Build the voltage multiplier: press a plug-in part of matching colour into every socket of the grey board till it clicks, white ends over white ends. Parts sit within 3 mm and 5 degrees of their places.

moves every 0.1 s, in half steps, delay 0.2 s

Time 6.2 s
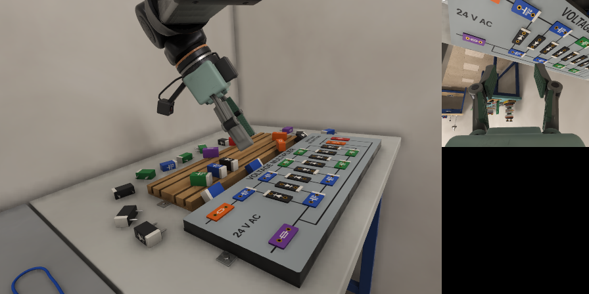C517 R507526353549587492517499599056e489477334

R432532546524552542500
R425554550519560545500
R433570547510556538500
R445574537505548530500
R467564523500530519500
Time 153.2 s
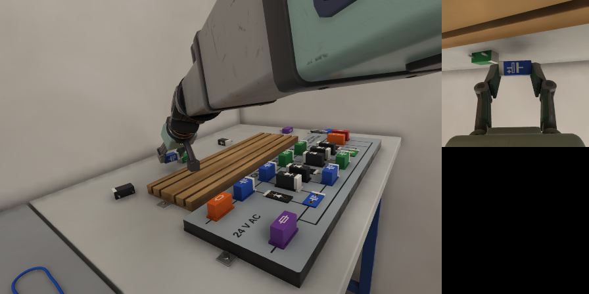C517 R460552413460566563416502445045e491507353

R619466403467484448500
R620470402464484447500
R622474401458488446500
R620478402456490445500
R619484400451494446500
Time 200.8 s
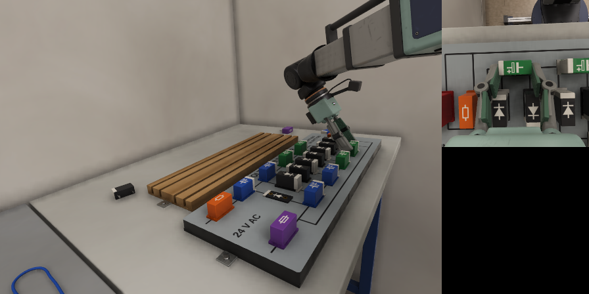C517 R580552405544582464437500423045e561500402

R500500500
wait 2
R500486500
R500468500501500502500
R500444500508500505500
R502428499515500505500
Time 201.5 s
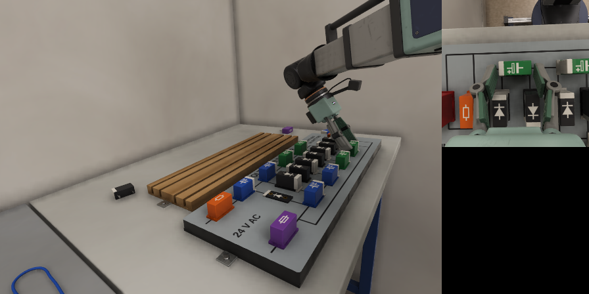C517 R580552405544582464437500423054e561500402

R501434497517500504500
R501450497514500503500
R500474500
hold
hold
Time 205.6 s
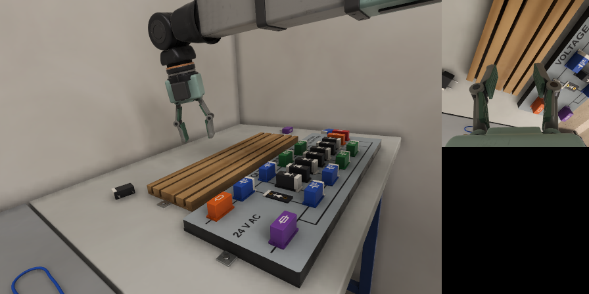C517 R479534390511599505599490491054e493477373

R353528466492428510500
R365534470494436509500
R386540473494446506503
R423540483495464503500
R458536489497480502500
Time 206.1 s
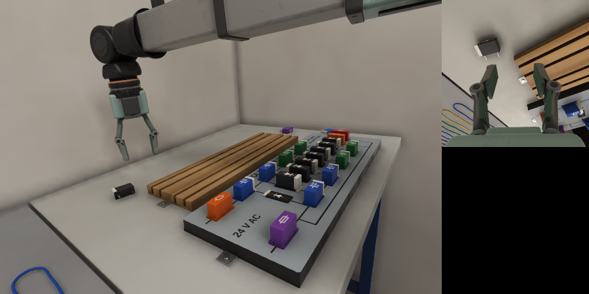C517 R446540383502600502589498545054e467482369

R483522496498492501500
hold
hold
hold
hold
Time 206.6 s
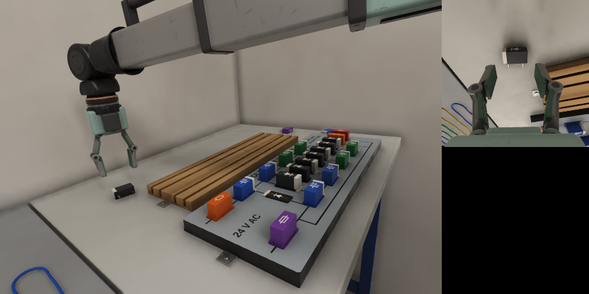C517 R436546381500600500580500559057e458487369

hold
R500518500
R500538500
R500558500
R500566500
R500556500
R500542500
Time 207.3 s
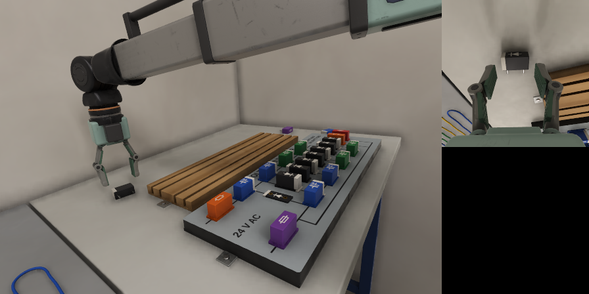C517 R436553381500600500580500559057e458492369

R500522500
hold
R500504500
R500502500500500500473
hold
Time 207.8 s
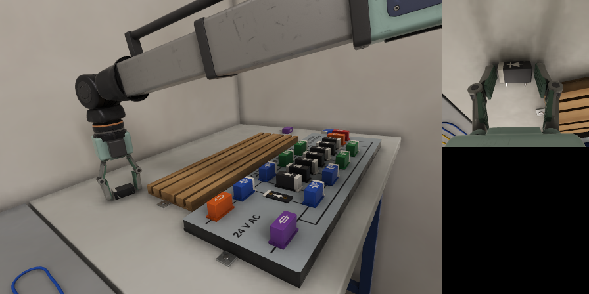C517 R436560381500600500580500559057e458500369

hold
hold
hold
hold
R500488500
R503472501
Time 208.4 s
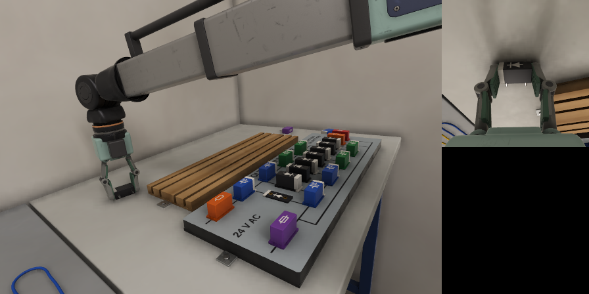C517 R436561381500600500580500559045e458500369

R518450498501510502500
R537434495502524506500
R572430487502546506500
R604436481502566506500
R627454476499582503500
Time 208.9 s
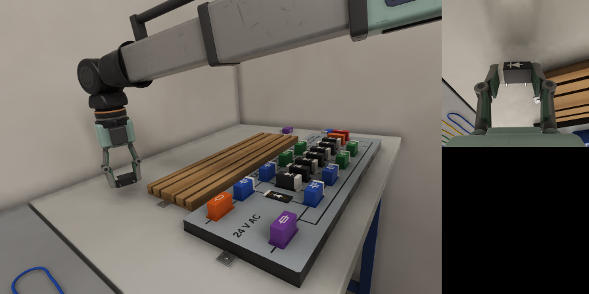C517 R440552380498600501585501552045e461493368

R633474477498586501500
R617510480495578496500
R592538484496562493500
R555548489496538493500
R524544497
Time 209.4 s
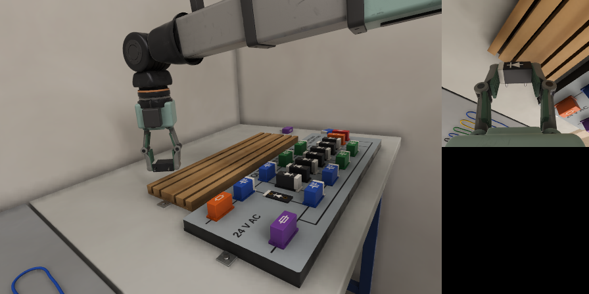C517 R466546375497600501600503496045e487486362

R507528500
hold
hold
hold
R499506498
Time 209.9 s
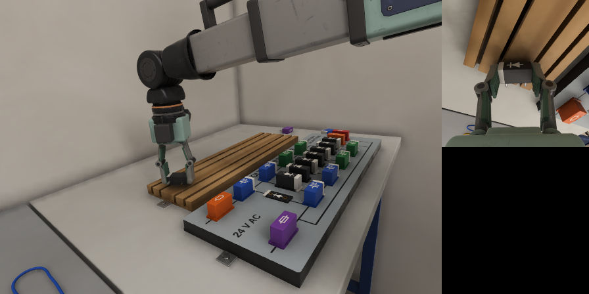C517 R471553375500600500599500484045e492492362

R498512497502502499500
R498512497
R499510498
hold
R500502500500500500510
R500500500500500500509
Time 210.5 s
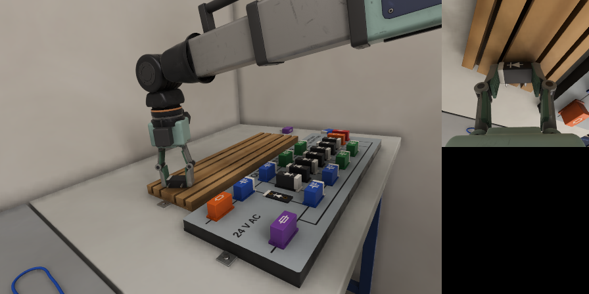C517 R471555374500600500599500484045e491494361

hold
hold
hold
hold
R499496503491502501500
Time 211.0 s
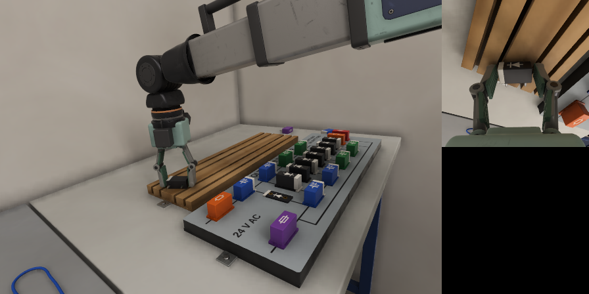C517 R471555374500600500599500484054e491494361

R500492504479502501500
R501488509460504504503
R501486509445506507500
R501484513434504509500
R501484513431502511500
R503486512432498512500
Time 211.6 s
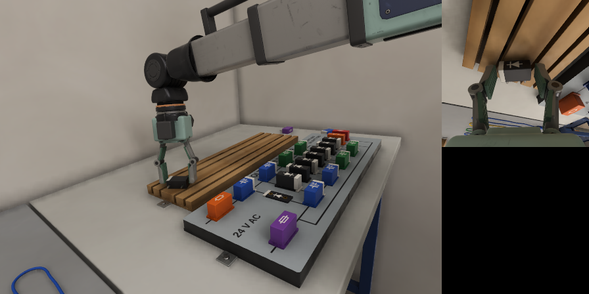C517 R471553375498598481598498481057e492494372

R502488511436498515500
R501492509449496513500
R500496507464498511500
R501498502480498506500
hold
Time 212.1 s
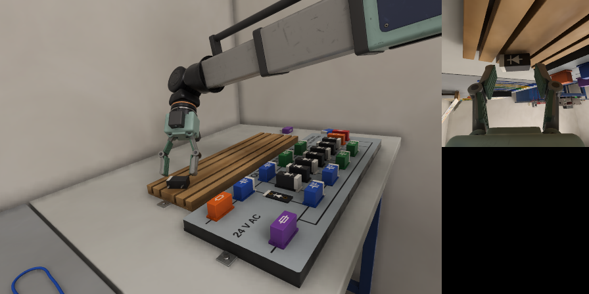C517 R471550378490577437598499483057e495502397

hold
hold
R498510497
R498518494
R497520492
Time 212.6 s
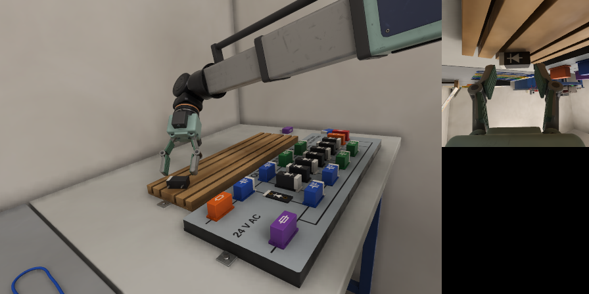C517 R471550378489571430599500484057e495505400

R498516494
R500512496
hold
hold
hold
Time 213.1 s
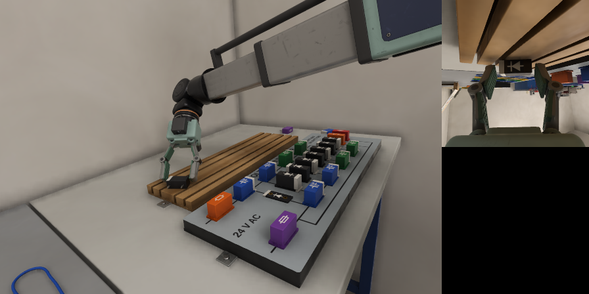C517 R471554377489571430599500484057e495508399

R500500500501500502473
hold
hold
hold
hold
hold
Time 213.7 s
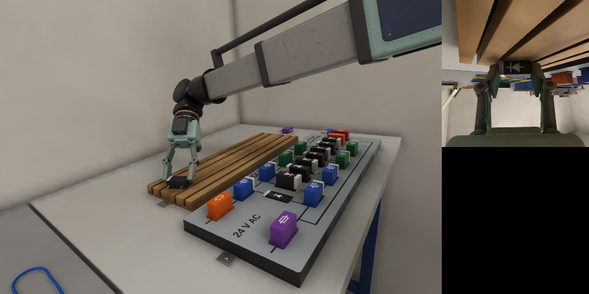C517 R471554377488571431599501484045e495508399

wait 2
R500488500
R502472499
R513452494509502492500
R527440487521506484500
R549436473539512468500
R571444462555518456500
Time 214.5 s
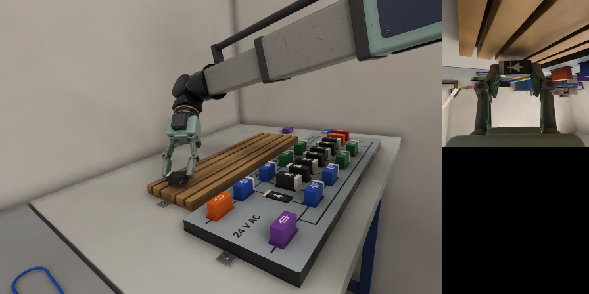C517 R471550376489572432599500483045e495504398

R587454454568522447500
R594464454574526446500
R596474453579528450500
R598482452581526456500
R599490451585522462500
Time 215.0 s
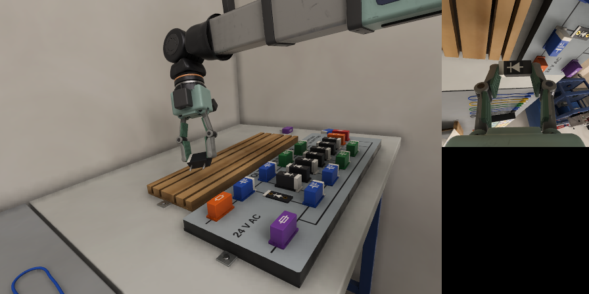C517 R485539370506592461593481469045e501483372

R599496451586518467500
R598506452586512471500
R591516454582506476500
R576534463570498479500
R558548472552496481500
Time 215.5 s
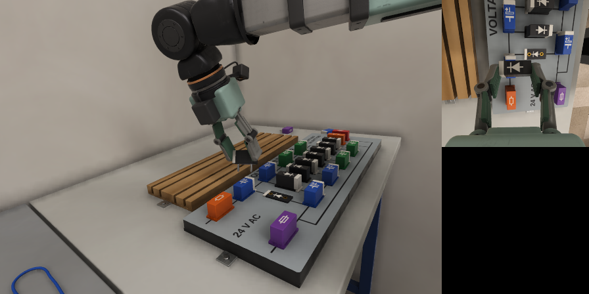C517 R508536358536590524577486438045e511483334

R533552484530496488500
R515546493
R503528498
hold
R500504500
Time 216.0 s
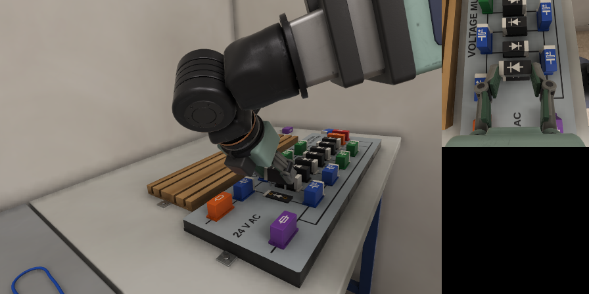C517 R520546352545571555578500437045e518499314

hold
hold
R499502498502500499500
R497506499
R497512499
R500516500
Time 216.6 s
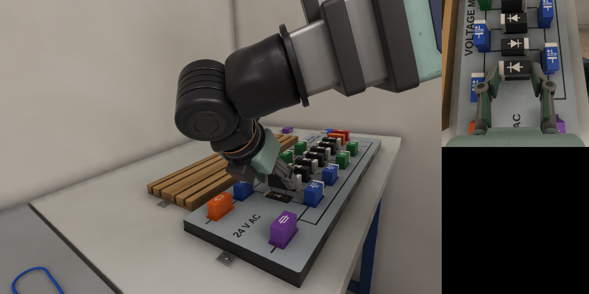C517 R520548352545571555578500437045e518500314

R501520502
R504526502498500501500
R504530507497502502500
R507532507
R507530507497500502500
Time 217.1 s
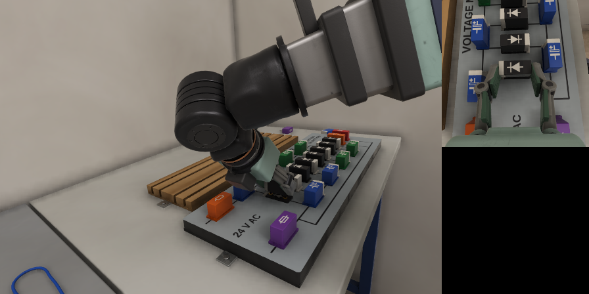C517 R520551351545570555578500437045e517503314

R505522508
R503510505497500499500
R501500502499500498500
R500498500501500497500
hold
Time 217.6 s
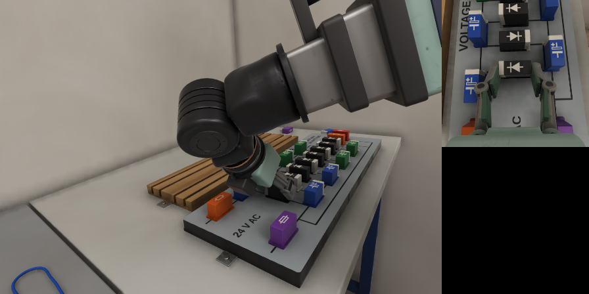C517 R520552351544571555578500437045e517504314

hold
hold
R501496502499500498510
R501496502499500498509
hold
hold
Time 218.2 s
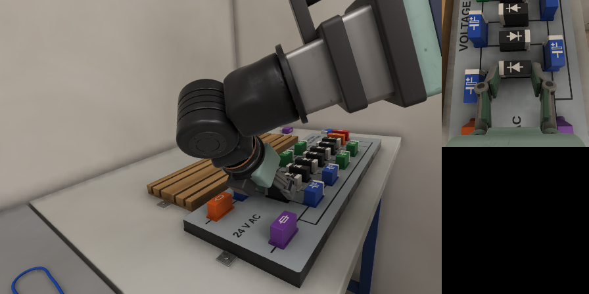C517 R520552351545570555578500437046e517504314

hold
hold
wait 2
R500488500
R498470501501500502500
R493440504503502508500
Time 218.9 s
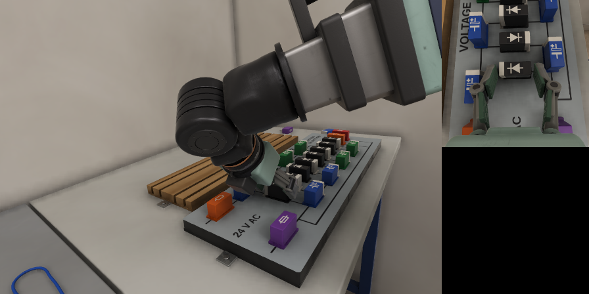C517 R520552352545570555578499437054e517504314

R487416509504502514536
R467402523507504522500
R452398536509506530500
R446402542510506531500
R451412538509506530500
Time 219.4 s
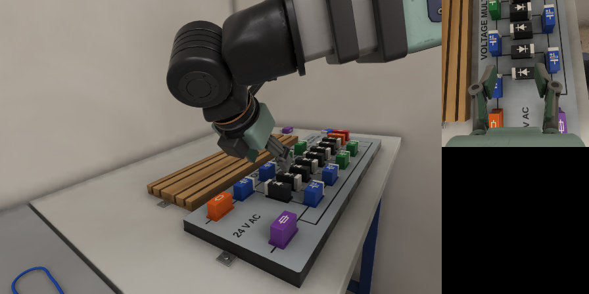C517 R516536354539573556576508436063e518492315

R467432526510504522500
R481452515507502515500
R492474505
hold
hold
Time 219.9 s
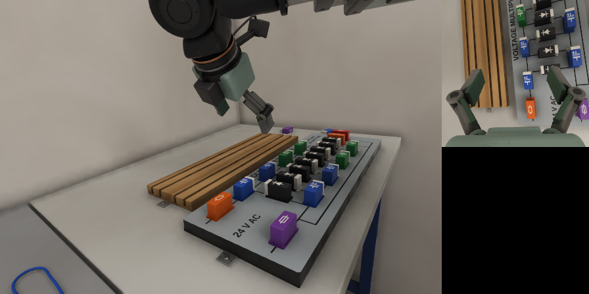C517 R508521360528576559571525434090e516477319

hold
hold
hold
hold
hold
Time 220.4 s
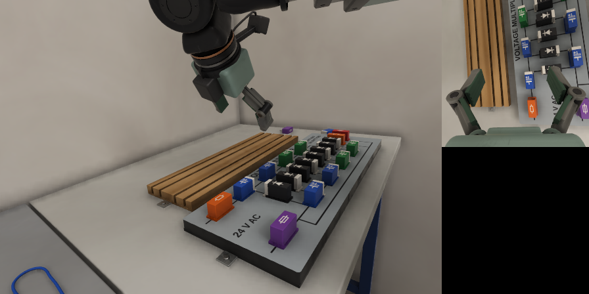C517 R508520360528575559571526434090e516476319

hold
hold
hold
hold
hold
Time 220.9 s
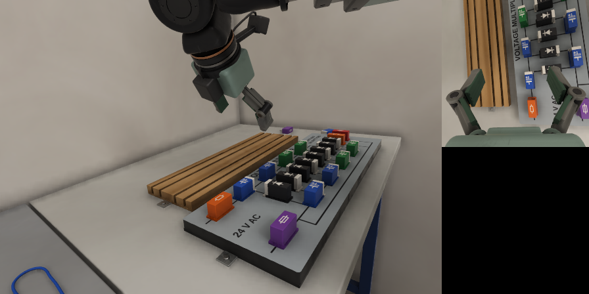C517 R508520360528575560571526434090e516476319

done
